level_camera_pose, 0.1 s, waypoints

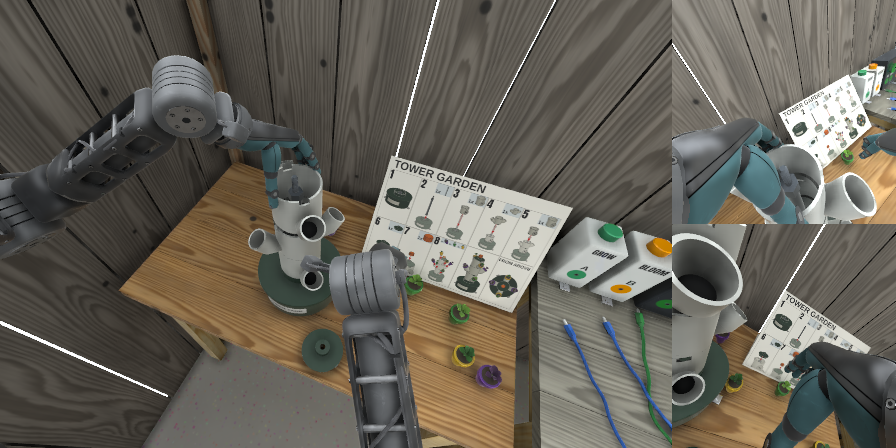R 96 528 266, 0 100 0, 52 0 85, 96, tips 15 -12 123, 21 106 124, 4 106 125, -13 107 122. L -53 401 395, 25 95 -20, -61 0 -79, 93, tips 15 7 124, 21 -101 125, 4 -100 126, -12 -95 122. Base. Camera 779, 4 79 61, 100 -5 0
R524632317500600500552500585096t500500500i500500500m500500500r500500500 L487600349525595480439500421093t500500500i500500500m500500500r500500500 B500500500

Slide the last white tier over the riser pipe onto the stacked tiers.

L487602349525595480439500421079t501470503i499519503m500510500r501504500
